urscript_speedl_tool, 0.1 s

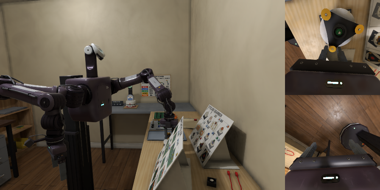R -356 400 643, 0 100 0, -65 0 76, 110. L 160 442 1041, 0 100 0, 94 0 -35, 31. Base. Camera 545, 0 15 99, 100 3 0

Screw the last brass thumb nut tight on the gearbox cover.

speedl(in_tool([0.000, 0.000, 0.000, 0.00, 0.00, 0.00]), a=5) # right
rq_move(0) # right
speedl(in_tool([0.001, -0.005, 0.007, -0.01, 0.01, -1.98]), a=5) # left
rq_move(183) # left
set_base([0.000, 0.000, 0.00])
